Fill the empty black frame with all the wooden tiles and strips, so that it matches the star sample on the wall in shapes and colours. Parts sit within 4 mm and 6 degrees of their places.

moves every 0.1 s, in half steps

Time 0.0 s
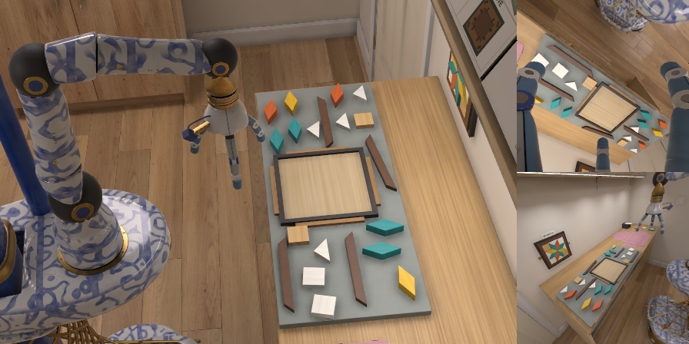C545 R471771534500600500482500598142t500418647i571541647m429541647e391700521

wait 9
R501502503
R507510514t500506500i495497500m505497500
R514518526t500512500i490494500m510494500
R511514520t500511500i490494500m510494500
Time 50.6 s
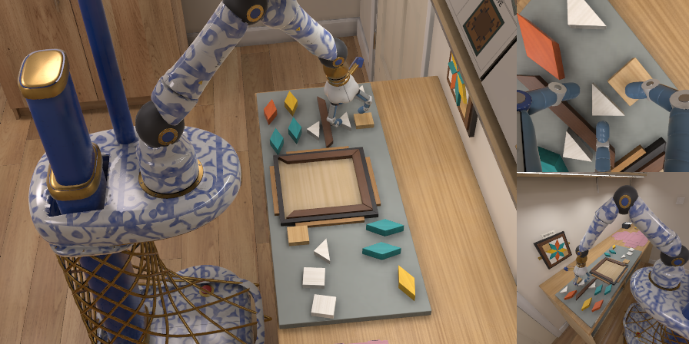C545 R541843645517596521538513409060t500462640i533519639m467519639e481724603

hold
R497496501497492501500t500504496i495497493m505498493
R492492502494480498500t500512493i490495493m509495493
R486488503488462497500t500511495i498499500m502499500
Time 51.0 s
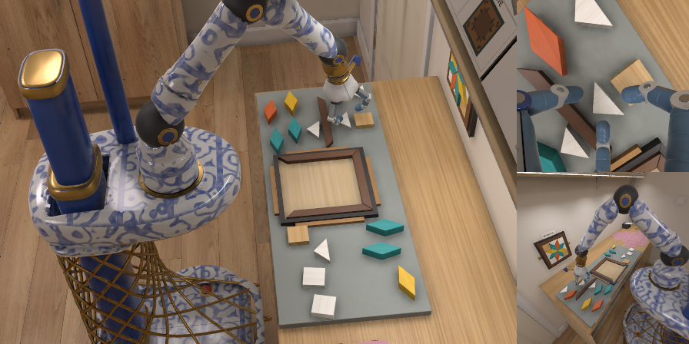C545 R540842645516597520547510412045t500470635i527515634m473516634e480724603

R479490503482444498500t500501500i499499501m501499501
R474492506478430500500t500493502i499499498m502499498
R471496507476420500500t500498498i498499496m502499496
R469502506477416501500t500503497
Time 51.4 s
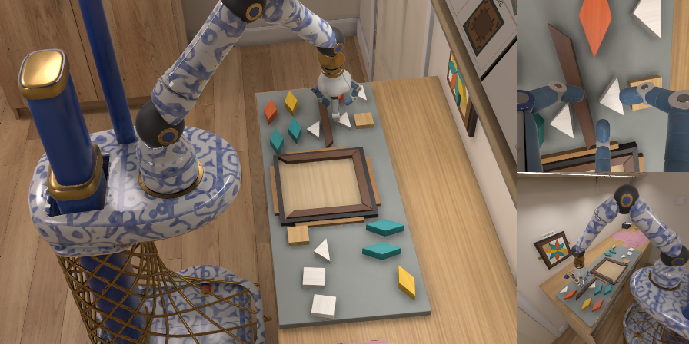C545 R534840646509599510585498448044t500468634i526515633m475515633e480724604

R469508506481416504500t500504497i496498499m503498499e513512499
R472516505484424506500t500503499e520518499
R478522504486434507500i497498500m503498500
R483522503489454505500t500503500
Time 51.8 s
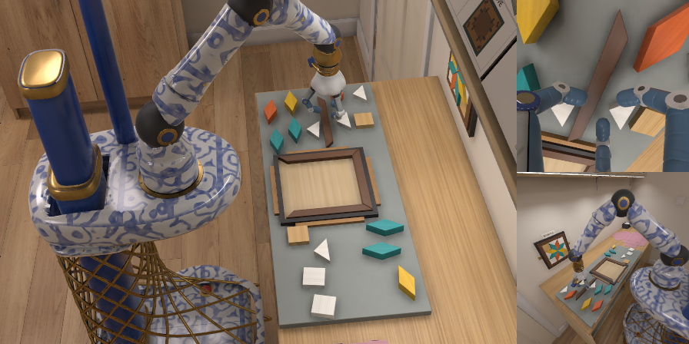C545 R528844647501600501600499499037t500472632i522513632m477513632e483727604

R489518502495470504500i498499499m502499499
R494510501498486503500i500500501m501500500
Ri498499499m502499499
Ri500500501m500500501
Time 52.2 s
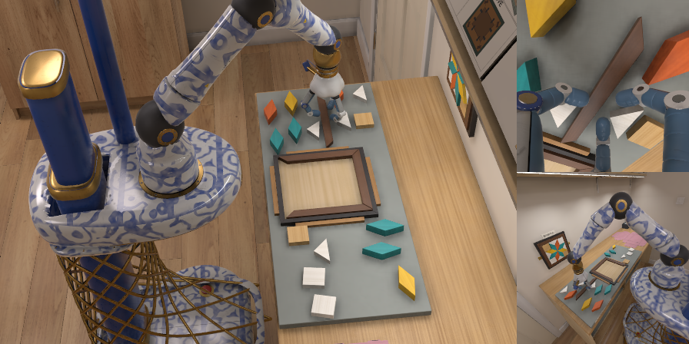C545 R528846647500600499600500508034t500474632i522512632m479513632e484729605

hold
hold
R500504500
R501508498501502498500
R501512498
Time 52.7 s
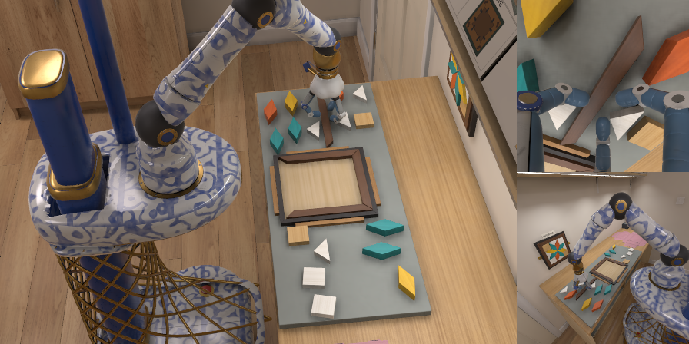C545 R528847647500600500600500507034t500474632i522512633m478513633e485729605

R499514497
R498514499
R500510500
R500506500
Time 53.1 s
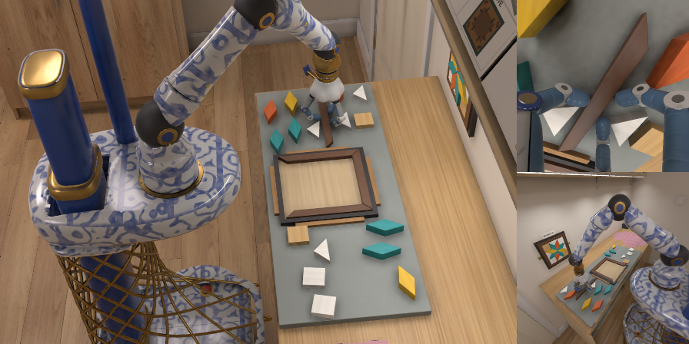C545 R528850647500600500600500507034t500474632i522512633m478513633e485730606

hold
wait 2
Rt500505501i495497500m504497500
hold
Rt500505500m505497500
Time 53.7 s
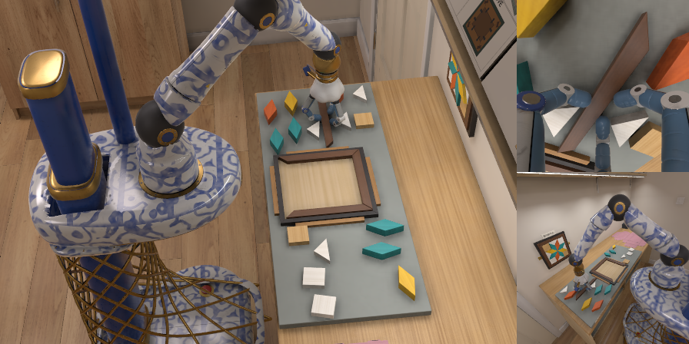C545 R528850647500600500600500507028t500477633i519511633m481511633e486731606

Rt500500499i499499499m501499499
Rt500502498i497497497m503498497
Rt500502498i496497497m503497497
R500494500t500504498i496497497m504497498
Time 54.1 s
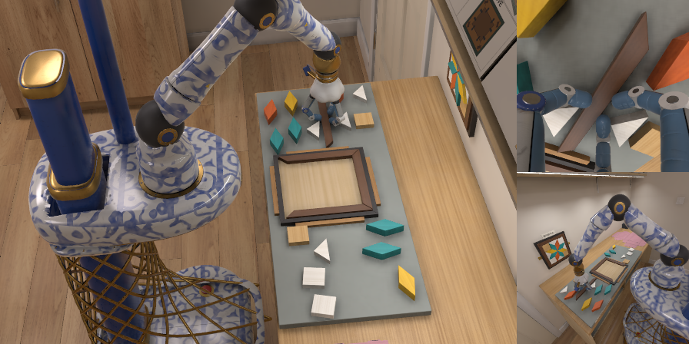C545 R528850647500600500600500507025t500477632i517510632m483510632e486731606

R500484500i497497498
R500472500i497497498
R498460499
R497456493
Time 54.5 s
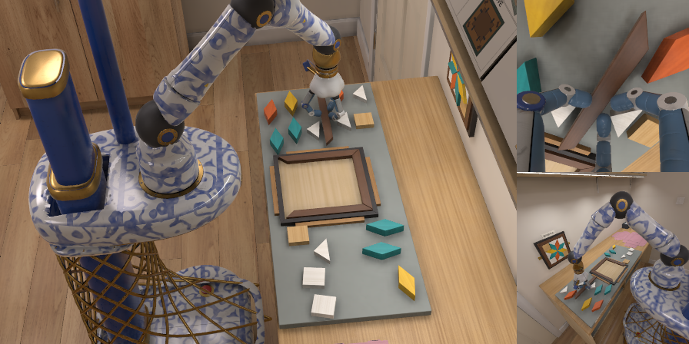C545 R528846647500600500600500507023t500477633i515510631m485510631e483728605

R491460482
R483472462
R470484434
R460494410
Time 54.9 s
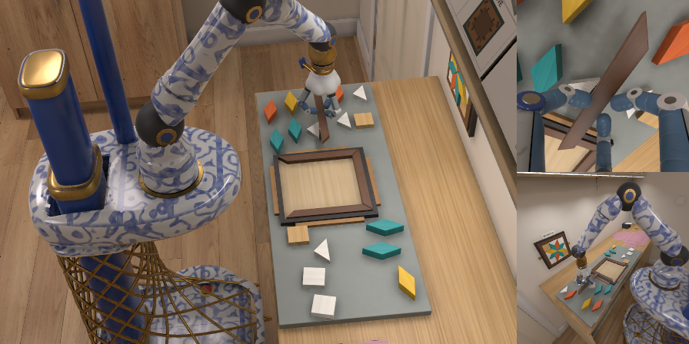C545 R524839639501600500600499507023t500477633i515510631m485510631e479721599

R449498393
R445500385
R446500381
R445500378
